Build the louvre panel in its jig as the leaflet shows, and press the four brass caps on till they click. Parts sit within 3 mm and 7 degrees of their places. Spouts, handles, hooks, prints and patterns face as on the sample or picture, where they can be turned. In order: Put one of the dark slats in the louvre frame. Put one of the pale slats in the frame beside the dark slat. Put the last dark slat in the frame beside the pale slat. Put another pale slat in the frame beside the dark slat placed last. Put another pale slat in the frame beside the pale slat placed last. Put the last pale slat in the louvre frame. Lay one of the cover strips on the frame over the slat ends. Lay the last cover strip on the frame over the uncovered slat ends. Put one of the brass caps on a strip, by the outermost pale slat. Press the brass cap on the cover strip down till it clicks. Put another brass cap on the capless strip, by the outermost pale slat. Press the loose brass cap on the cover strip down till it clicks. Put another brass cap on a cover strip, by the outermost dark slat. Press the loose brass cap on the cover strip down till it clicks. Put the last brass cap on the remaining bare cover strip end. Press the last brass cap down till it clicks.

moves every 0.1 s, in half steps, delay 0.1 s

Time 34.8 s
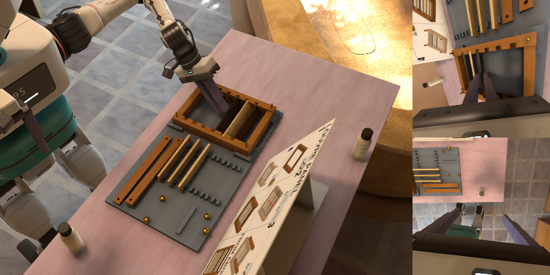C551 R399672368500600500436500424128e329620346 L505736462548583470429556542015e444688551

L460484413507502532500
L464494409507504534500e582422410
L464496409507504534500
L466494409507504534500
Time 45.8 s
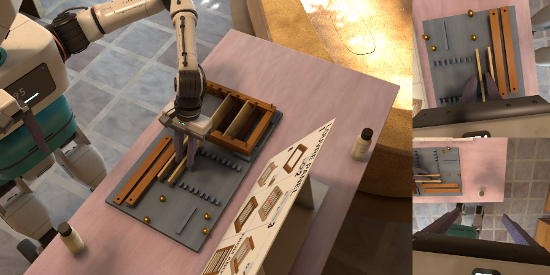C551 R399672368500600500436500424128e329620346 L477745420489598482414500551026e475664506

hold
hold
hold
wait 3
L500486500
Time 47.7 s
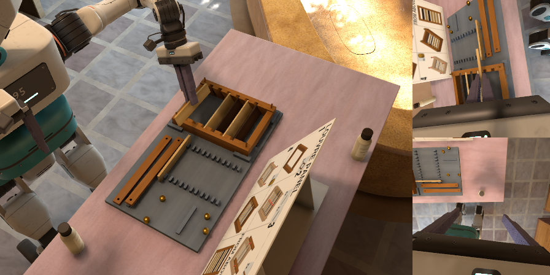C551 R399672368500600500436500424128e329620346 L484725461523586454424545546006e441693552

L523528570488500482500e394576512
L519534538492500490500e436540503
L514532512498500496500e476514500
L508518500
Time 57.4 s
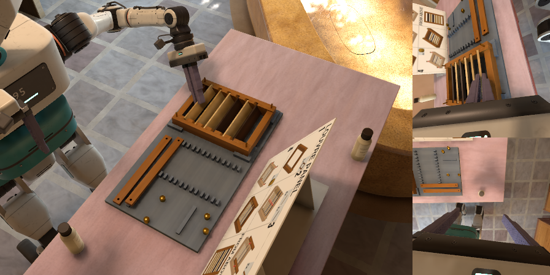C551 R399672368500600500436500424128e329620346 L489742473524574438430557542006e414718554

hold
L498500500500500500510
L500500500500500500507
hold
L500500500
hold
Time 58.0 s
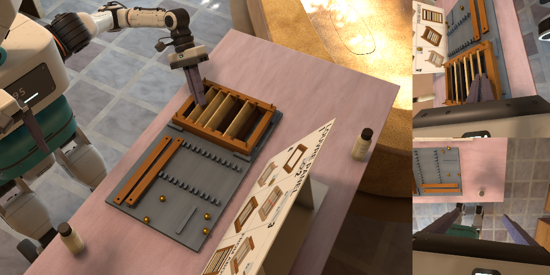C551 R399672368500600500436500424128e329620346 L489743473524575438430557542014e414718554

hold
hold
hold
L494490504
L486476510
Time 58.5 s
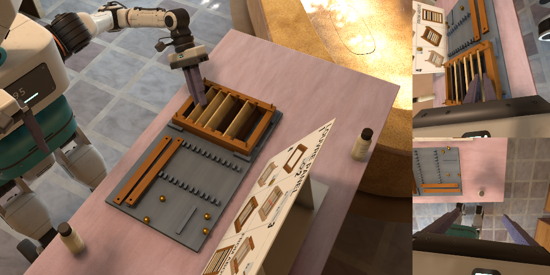C551 R399672368500600500436500424128e329620346 L489743473524575438430557542013e414718554

L472454515e488500502
L462438515502500500522e490498502
L452442489508500504500e516482506
L449454455514498508500e550460511
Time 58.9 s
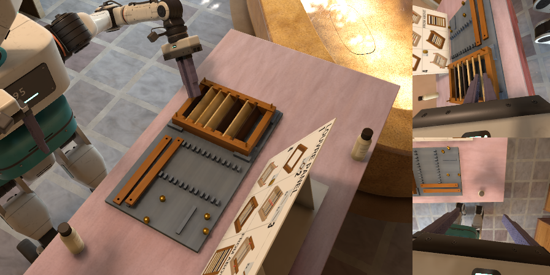C551 R399672368500600500436500424128e329620346 L484734476524575439430557542013e411717554

L457474427520496510500e590436508
L466492411522496512500e622414496
L468498405522496512500e638392477
L468498407522496512500e641376453
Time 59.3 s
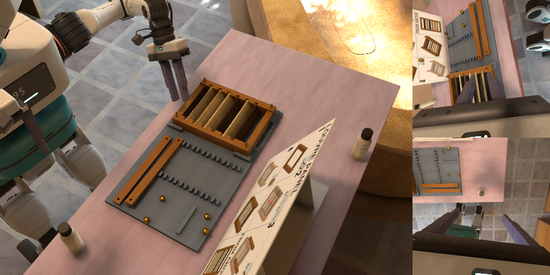C551 R399672368500600500436500424128e329620346 L474728462520584450425546547035e430704555

L462498407520496512500
L458498409520496512500
L460498407520496512500
L462498407522496512500e577376355
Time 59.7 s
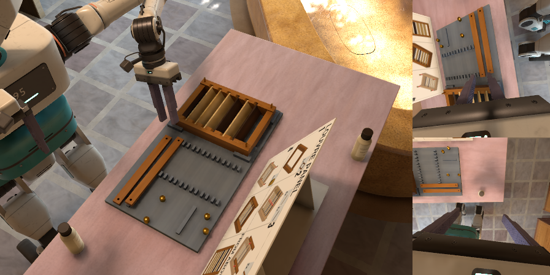C551 R399672368500600500436500424128e329620346 L466727442514593466420530552035e459675539

L462496405522496512500e553392345
L462496405520496512500e533420345
L462498405520496514500e517446348
L464504407518496512500e505466356
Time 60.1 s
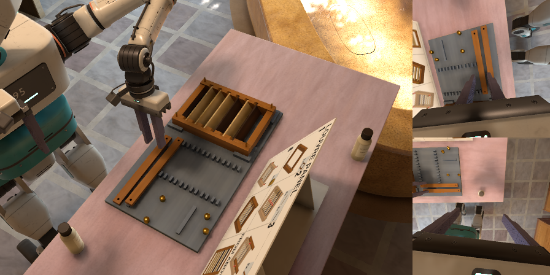C551 R399672368500600500436500424128e329620346 L457727422506598484416514553035e471651506

L471526425514496510500
L479548450510498506500
L492550476
L500536492
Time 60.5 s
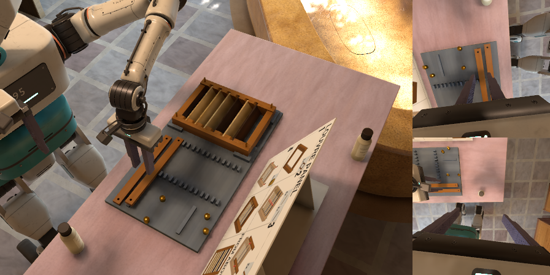C551 R399672368500600500436500424128e329620346 L451733406499600497414501552035e472648479

L502516498
L500504500
L500500500
hold
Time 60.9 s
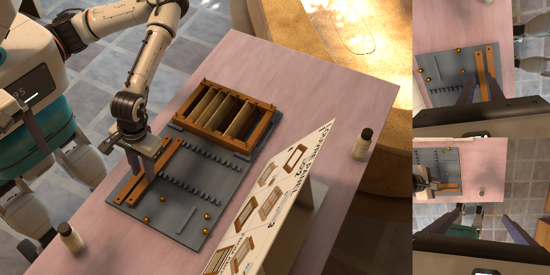C551 R399672368500600500436500424128e329620346 L450738405499600496414501552035e473651477

L500500500500500502500
L500500500
L500504500
L500512500
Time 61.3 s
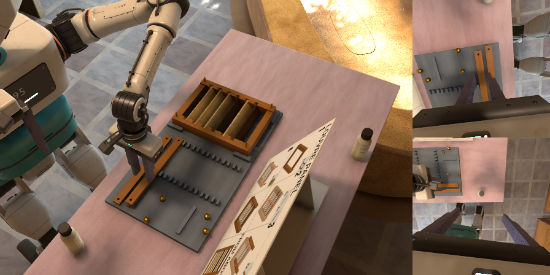C551 R399672368500600500436500424128e329620346 L450738405498600496414500552035e473651477

L500522502
L500532502e500506490
L500534500
L500526500
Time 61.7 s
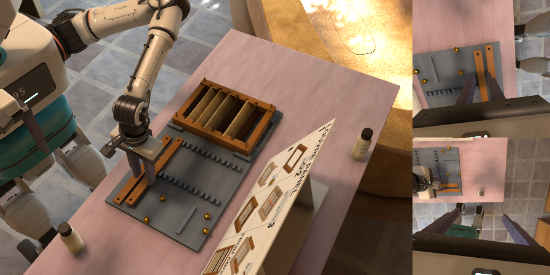C551 R399672368500600500436500424128e329620346 L450742406498600496414500551035e473652476

L498516500
hold
hold
L500500500500500500465
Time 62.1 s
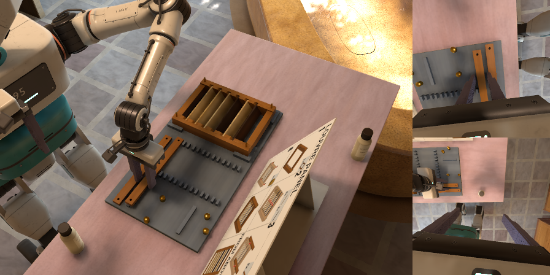C551 R399672368500600500436500424128e329620346 L450746406498600496414500552035e474654475

hold
hold
hold
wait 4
L500486500
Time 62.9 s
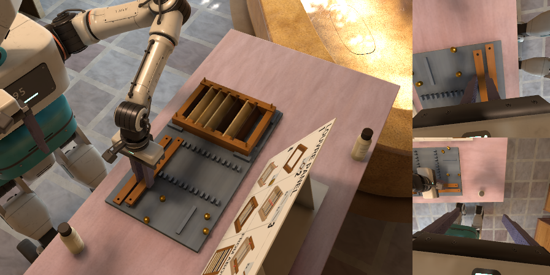C551 R399672368500600500436500424128e329620346 L450746406498600496414500551022e474654475

L502468500
L506442504500498500500
L512424512500492500500
L531426529502482500500e493472550
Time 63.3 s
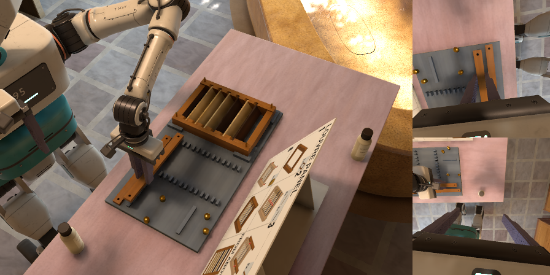C551 R399672368500600500436500424128e329620346 L451739406498600496414500551022e473651478

L553446547502472500500e495482562
L565472555502466500500e499498570
L567490557502462500500e499508566
L565498557502462500500e499512562
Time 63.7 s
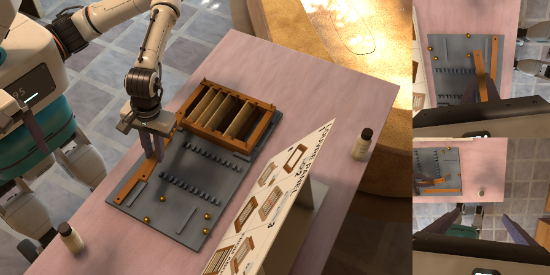C551 R399672368500600500436500424128e329620346 L461727415498600496406500534022e472648491

L563500557502464500500e497514558
L563498557502464500500e495514552
L563498555502462500500e493512548
L563498555502462500500
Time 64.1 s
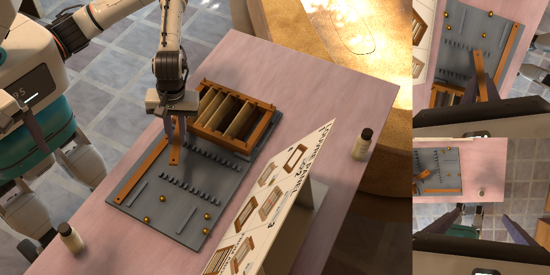C551 R399672368500600500436500424128e329620346 L475727427499600496400499506022e472651504

L561500553502464498500
L561500553504464498500e497528536
L559498553504462500500e497530532
L561498555502462500500e495522528
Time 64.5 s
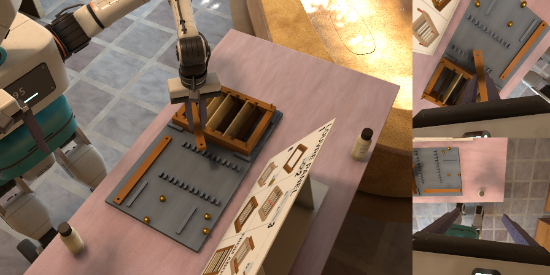C551 R399672368500600500436500424128e329620346 L489727439500600497403499477022e470656514

L561498555502464500500e491514530
L561498555502464500500e494510522
L561498553502462500500e494510518
L563498555502462498500e496510514
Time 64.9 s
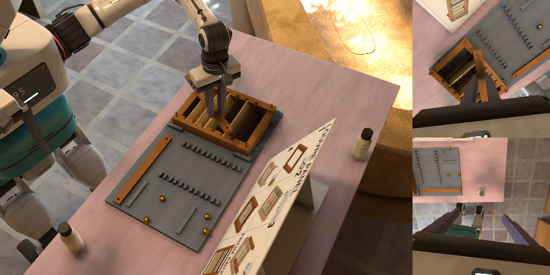C551 R399672368500600500436500423128e329620346 L502726451499600498413499451022e469660520

L563498555502464498500
L563498557502464500500
L565500557502464500500
L563506555502464498500
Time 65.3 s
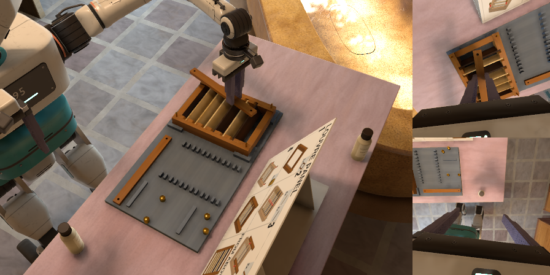C551 R399672368500600500436500424128e329620346 L516726463500600499430499428022e468662522

L557512551502468498500
L537520533502480500500
L516524512
L504516502
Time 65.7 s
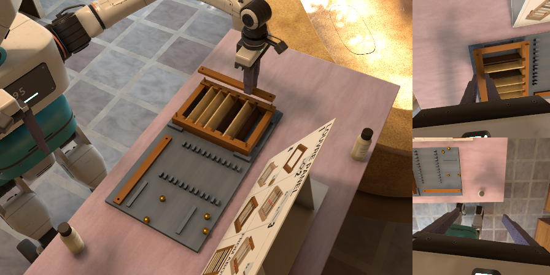C551 R399672368500600500436500424128e329620346 L527728474499600500448499414022e469664521

L500506500500500498500
L500500500
hold
hold
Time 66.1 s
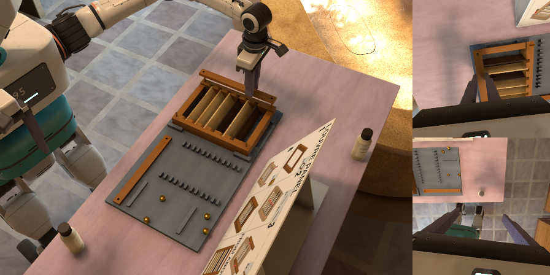C551 R399672368500600500436500424128e329620346 L528731474500600500449500414022e469665521

hold
L500508500
L502518500
L502522500
L500522500
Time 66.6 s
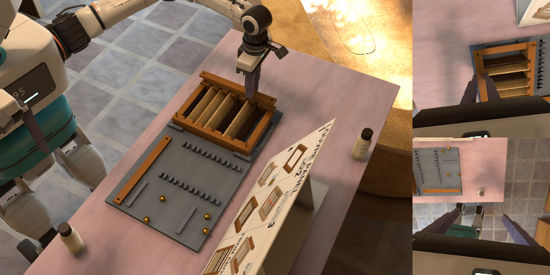C551 R399672368500600500436500424128e329620346 L528733474500600500449500414022e470665521

L500526500
L500528500
L498518500
hold
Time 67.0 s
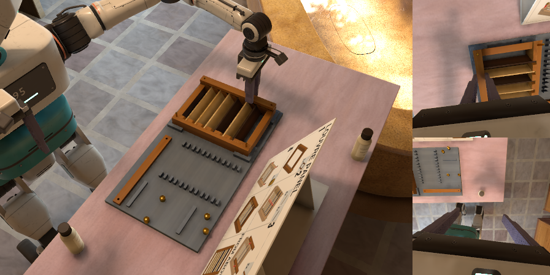C551 R399672368500600500436500424128e329620346 L528739474500600500449500414022e470667521

hold
L500500500500498500510
hold
hold
hold
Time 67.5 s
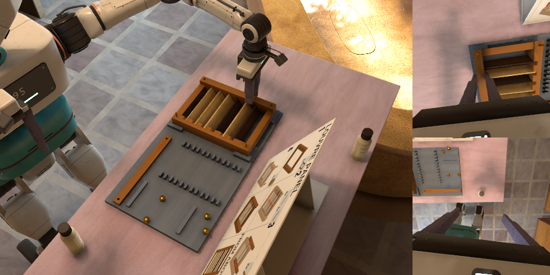C551 R399672368500600500436500424128e329620346 L528739474500600500449500414031e470667521

hold
hold
L500486500
L496470498500502500503
L482456488498510500500
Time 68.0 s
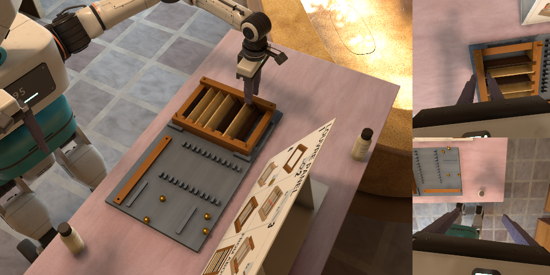C551 R399672368500600500436500424128e329620346 L528737474501600500449500414032e470667522

L464454475500520500500
L447470463500528500500
L435490457500534502500
L433500455500536502500e496492504
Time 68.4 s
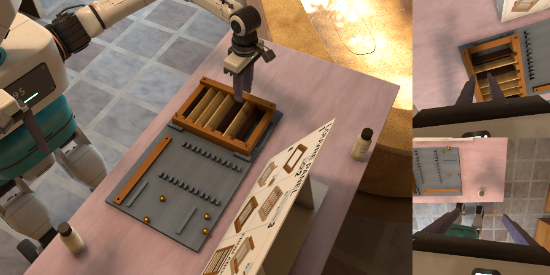C551 R399672368500600500436500424128e329620346 L519729468501600500436500424035e469665523

L435500453500536500500
L435498453500536500500
L435498455500538502500
L437500457500538502500
